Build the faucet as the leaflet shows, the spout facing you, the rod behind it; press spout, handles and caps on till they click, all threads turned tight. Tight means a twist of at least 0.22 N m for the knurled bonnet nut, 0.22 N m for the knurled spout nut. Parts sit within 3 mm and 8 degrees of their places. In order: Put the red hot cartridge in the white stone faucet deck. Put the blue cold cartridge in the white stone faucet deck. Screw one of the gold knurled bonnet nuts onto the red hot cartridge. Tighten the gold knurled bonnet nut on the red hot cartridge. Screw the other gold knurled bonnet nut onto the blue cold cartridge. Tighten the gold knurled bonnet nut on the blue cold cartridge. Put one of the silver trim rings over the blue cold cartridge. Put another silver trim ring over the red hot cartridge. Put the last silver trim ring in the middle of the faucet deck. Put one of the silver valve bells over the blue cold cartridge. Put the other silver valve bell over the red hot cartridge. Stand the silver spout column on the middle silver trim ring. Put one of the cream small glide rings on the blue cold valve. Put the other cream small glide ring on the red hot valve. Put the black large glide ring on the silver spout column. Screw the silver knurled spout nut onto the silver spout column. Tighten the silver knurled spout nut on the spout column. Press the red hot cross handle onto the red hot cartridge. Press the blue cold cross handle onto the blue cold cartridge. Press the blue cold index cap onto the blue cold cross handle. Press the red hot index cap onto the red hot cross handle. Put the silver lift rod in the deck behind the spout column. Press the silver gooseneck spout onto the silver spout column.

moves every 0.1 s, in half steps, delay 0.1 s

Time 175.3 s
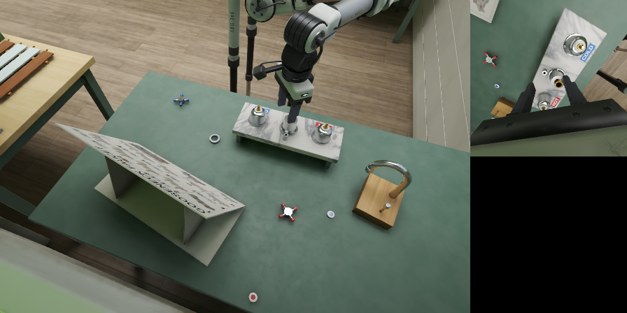C557 R532638374500600500467500594056e599584438

R392498507499476502500e452506429
R394502508499478502500e449512430
R395506506502478501500e440496435
R393506505502476501500e434502434
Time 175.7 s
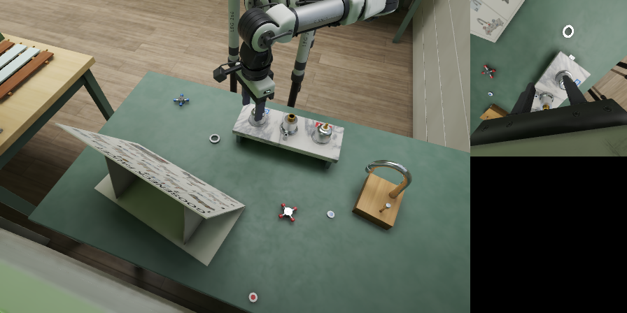C557 R509638375501600500451500587056e588583423

R392508507499476502500e433518432
R394510508499478502500e425510439
R395512506500478500500
R394512508500478500500
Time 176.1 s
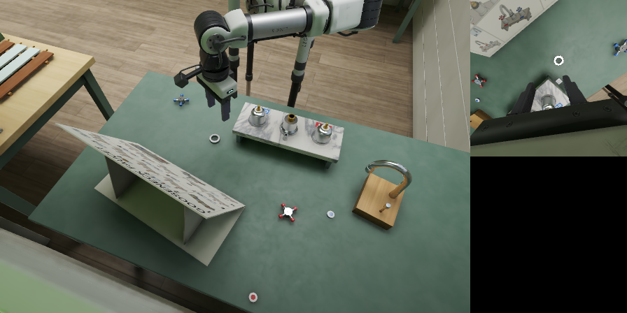C557 R486640376500600500437500577056e573584408

R394514508500478500500
R395516506500480503500
R395516506500480503500
R397518507500478500500
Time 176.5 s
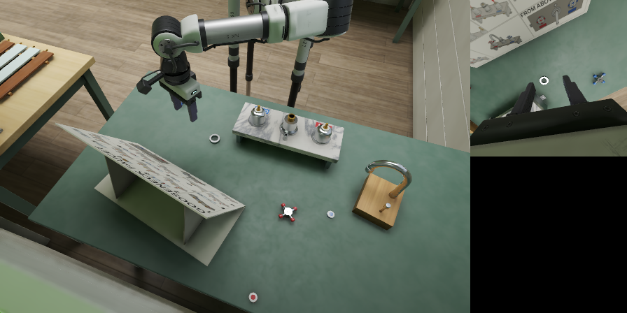C557 R463643377500600501425500566056e553583399

R395520509500478500500
R394522508499478502500
R397524507499478502500
R398524506500478500500
